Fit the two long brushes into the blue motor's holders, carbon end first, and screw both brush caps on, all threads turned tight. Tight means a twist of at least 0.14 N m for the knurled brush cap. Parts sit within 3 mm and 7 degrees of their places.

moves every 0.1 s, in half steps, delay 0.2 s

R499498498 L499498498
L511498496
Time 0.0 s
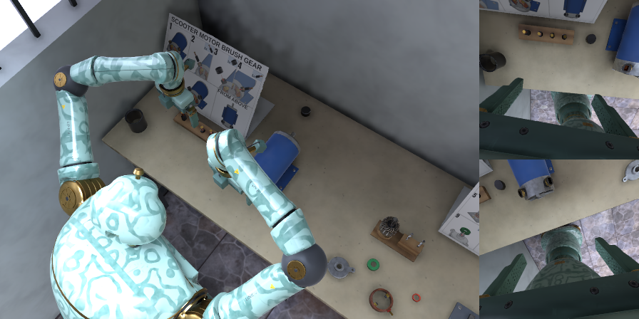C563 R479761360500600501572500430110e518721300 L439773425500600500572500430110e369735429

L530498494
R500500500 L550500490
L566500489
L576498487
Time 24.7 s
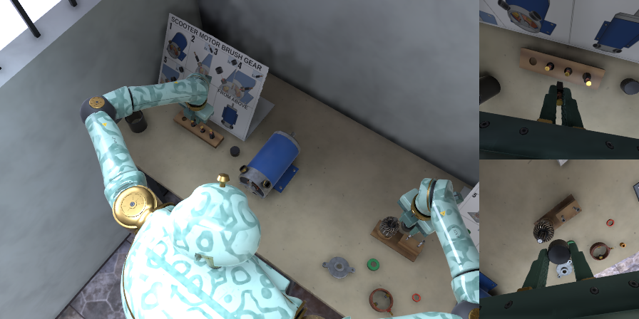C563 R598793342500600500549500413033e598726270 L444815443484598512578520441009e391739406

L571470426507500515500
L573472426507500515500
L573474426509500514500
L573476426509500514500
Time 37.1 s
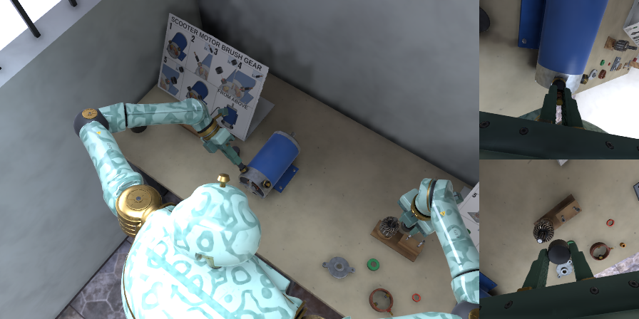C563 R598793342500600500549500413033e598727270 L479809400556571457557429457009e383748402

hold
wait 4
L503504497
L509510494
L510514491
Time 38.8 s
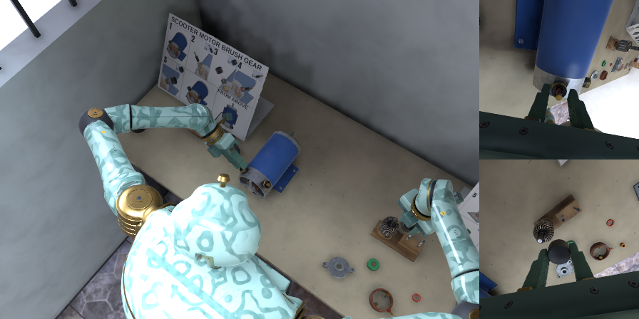C563 R598793342500600500549500413033e598727270 L482812398556571457557430457044e385750403

hold
L498496500
L488484509
L475470518502500501500
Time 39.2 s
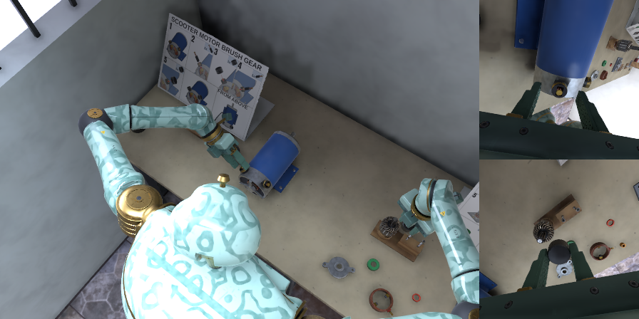C563 R598793342500600500549500413033e598727270 L482812398556571457557430457056e385750403

L468466530507498511500
L469470542513498522500
L476492557519498528500
L485516567522496532500e532484521
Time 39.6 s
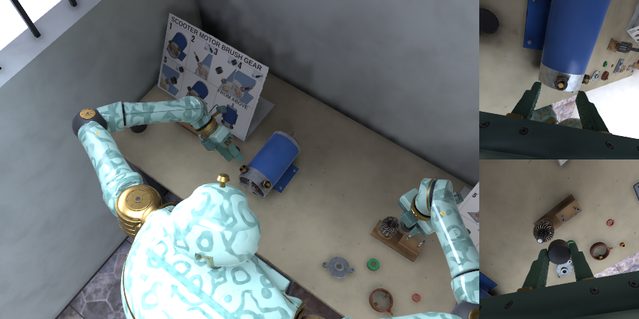C563 R598793342500600500549500413033e598727270 L477807403553575460561434456056e382747401

L491536570522496534500
L496546564522496534500
L500552555522496534500
L503550547524496533500
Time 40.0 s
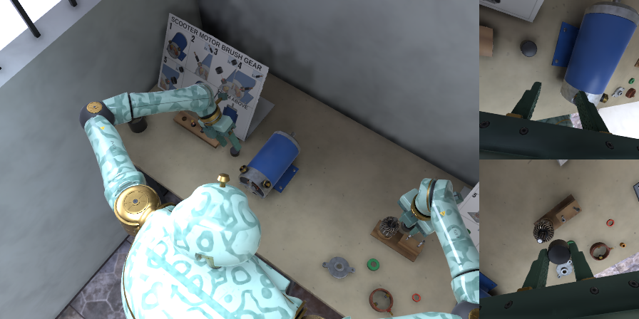C563 R598793342500600500549500413033e598726270 L474811416535590473574456449056e388744405

L502548534524496533500
L501544522524496531500
L501540512523496528500
L501534506519496522500
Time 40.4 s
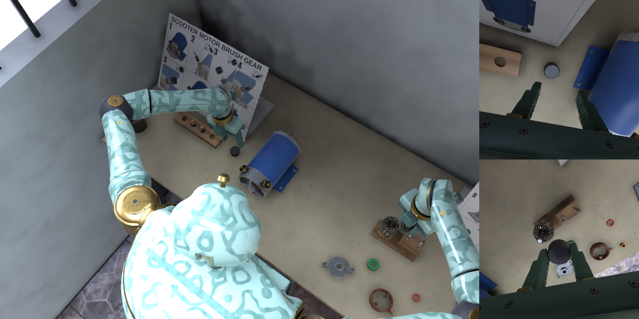C563 R598793342500600500549500413033e598726270 L474821425513599489583483446056e400745410

L500520502511498512500
hold
hold
hold
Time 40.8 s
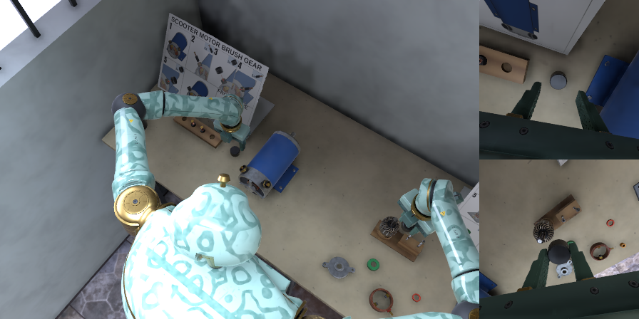C563 R598793342500600500549500413033e598726270 L475827426500600500585500447056e408746412

L500518498
L498536499500500502500
L498548499
L500548498500500500500
L500542498
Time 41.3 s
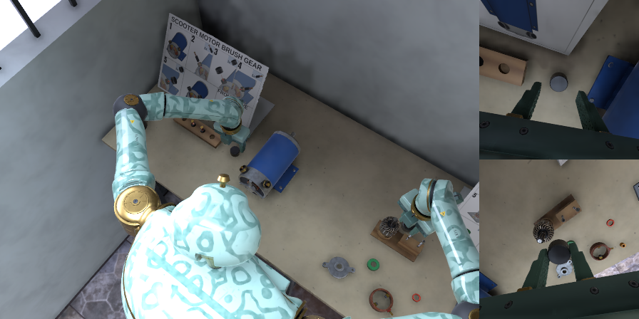C563 R598793342500600500549500413033e598726270 L474831426500600500585500447056e409748412

L500530500
L500516500
hold
hold
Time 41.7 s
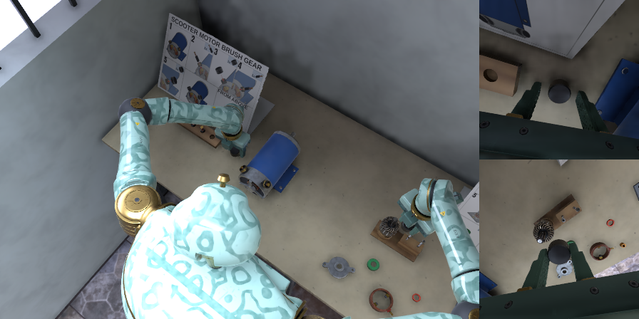C563 R598793342500600500549500413033e598726270 L474840426499600500585500447056e411752412

L498498499
L498498499500500500460
L500498500500500500460
L500500500500500500460
L500500498500500500490
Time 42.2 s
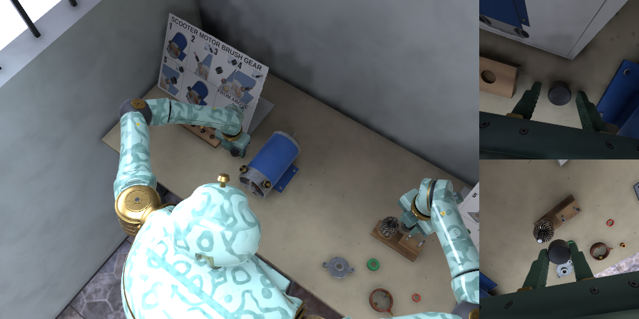C563 R598793342500600500549500413033e598726270 L474840426500600500585500447052e411753412

R496500501500498502500 L500496498500500500490
R479502507506488507500 L500482500497496497490
R458504516511476512500 L500468500494488493500
R437506523516470515500 L499460496491480490500
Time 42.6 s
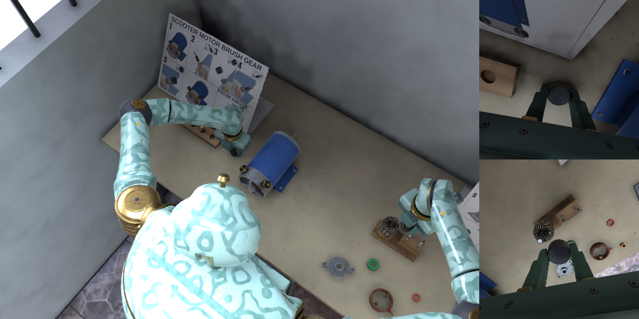C563 R598793342500600500549500413033e598727270 L474840426500600500585500447033e411753412

R420508529516470517500 L499458494487472487500
R407510534516470517500 L500456490484468483500
R398510538518470514500 L500454484482468484500
R396510540520470514500 L503452477480468486500
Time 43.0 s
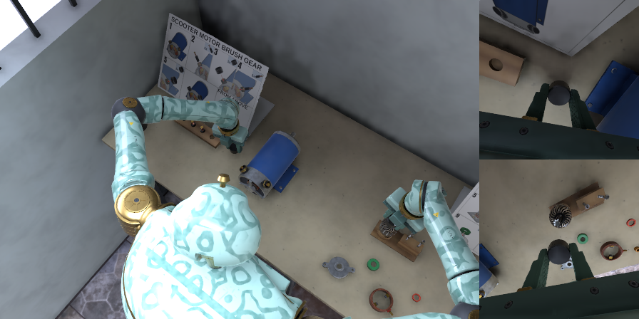C563 R586795347489599508565513425033e599730271 L474833425507600494591491459033e406750411

R396510538522470513500 L503452470480468486500
R394512539522472513500 L504454464478468487500
R394512539522472513500 L506456462479470488500
R394512541524472513500 L506462462477470489500
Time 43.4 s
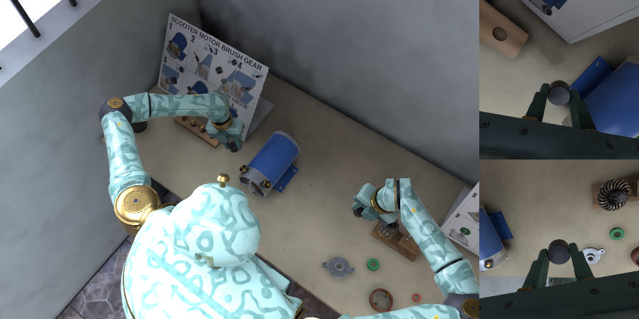C563 R568797354479596516576527441033e598734277 L475824422519597486596479481033e398747409

R394512541525472511500e486526546 L505464460475470489500
R394510539525472511500 L505468460475472489500
R394512539527472510500 L506472462473472490500
R398512540527474508500 L506478464471472490500
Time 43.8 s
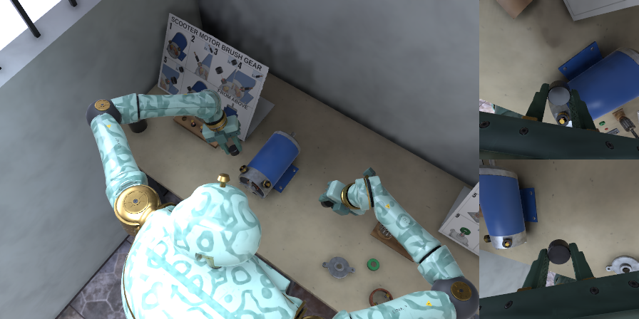C563 R546800363467591525583541463033e596740287 L476815414531592477595470508033e391745406

R402510539528476508500 L505480468472474492500
R411510533528476508500 L504482472472474492500
R420508529530476507500 L502486475472474492500
R437506523530478507500 L503488479470476495500
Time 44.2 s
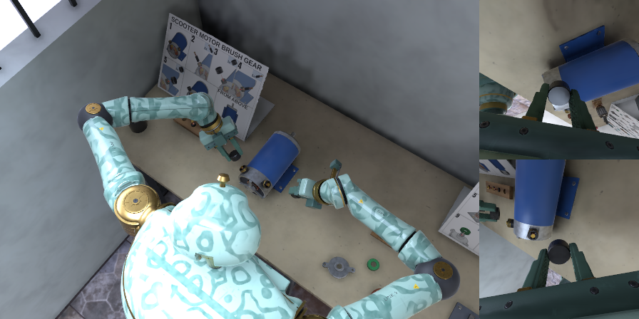C563 R522803373455582535586551492033e591747298 L477809406544583466588468536033e386745404

R455504517528480506500 L502492483470478495500
R476502510519486504500 L502494489481486496500
hold
hold
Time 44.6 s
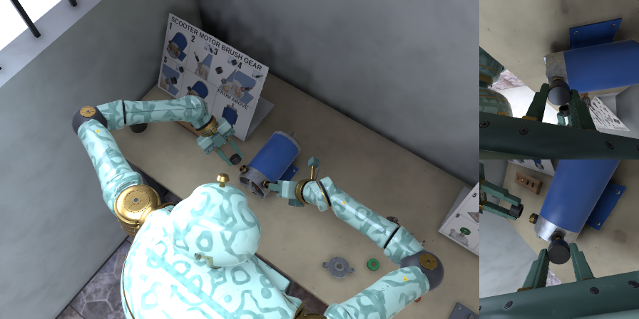C563 R508804378445572542583554517033e587755302 L478807401555573458578475558033e382745401

hold
R497512505 L507508494
R493522512 L514518489
R489524513500502498500 L516520488
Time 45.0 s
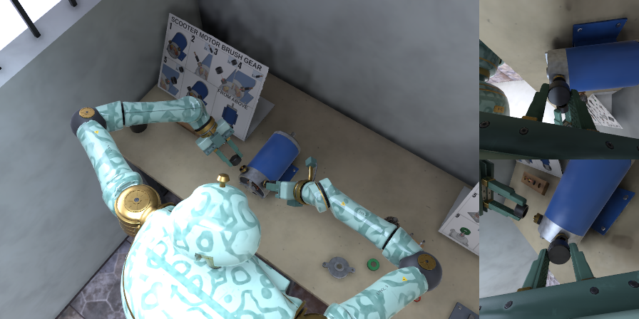C563 R507804379443570543582553521033e587756302 L478807401556571457576476560033e382746401

R488518511 L514516489
R489514507 L510512490
R491510504 L506510492
R493508504 L507508494
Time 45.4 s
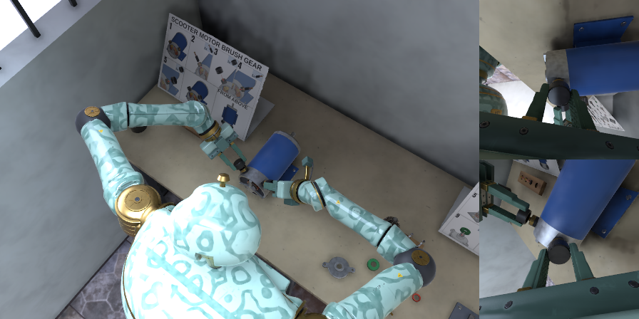C563 R505809382444571544583553520033e584758305 L481811398556571457576476560033e384747403

R493506504 L505508495
L503504497
hold
hold
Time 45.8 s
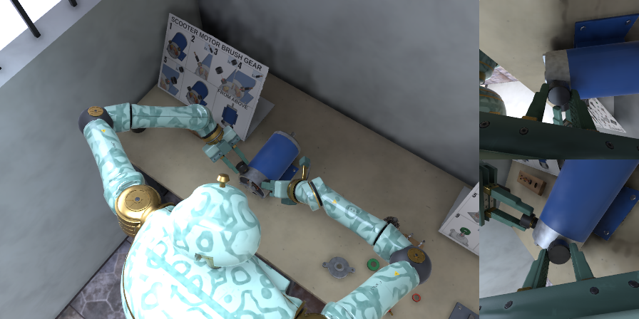C563 R504811383444571544583553520033e583760307 L482812397556571457576476560033e386748403

R498502500475530518500 L501502498523528484500e505498503
R498502500449562538500 L501502498546556467500
R498502500437578547500 L501502498556568458500
R498502500437578547500 L501502498556570458500
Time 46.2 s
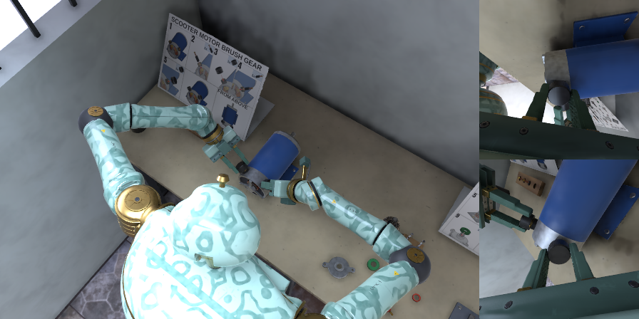C563 R504811383444571544582554518033e583761306 L482812397556571457577474558033e386748403

R498502500437578547500 L501502498558572458500
R498502500437578547500 L501502498558570458500
R499502502437578547500 L501502498558570458500
R500502502437578547500 L501502498558570458500
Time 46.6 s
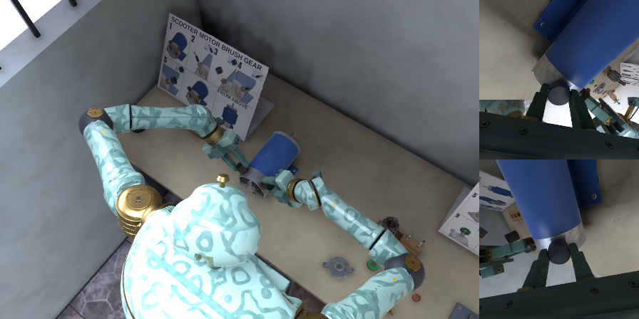C563 R503811383445571544544569443033e581768304 L482812397556571458576435492033e385750403

R500500502437578547500 L501502498558570458500
R500500502437578547500 L501502498556570458500
R500500502437580549500 L500502498558572458500e502504500
R500500502437578547500 L500502498558572458500
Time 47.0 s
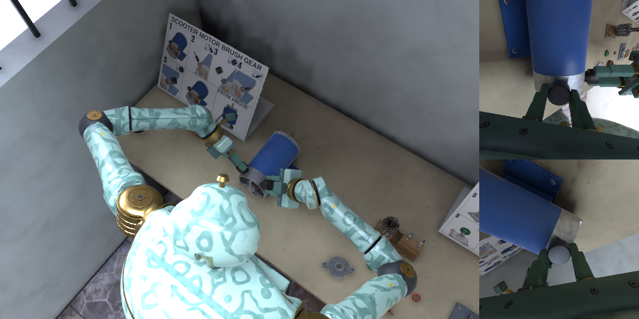C563 R503811383444571543480539410033e579776302 L482813397557571458535433434033e385752402

R500500502437578547500 L502502500558572458500
R500500502437578547500 L502502500556570458500
R500500502437578547500 L502502500558570458500
R500500502437578547500 L500502500558570458500
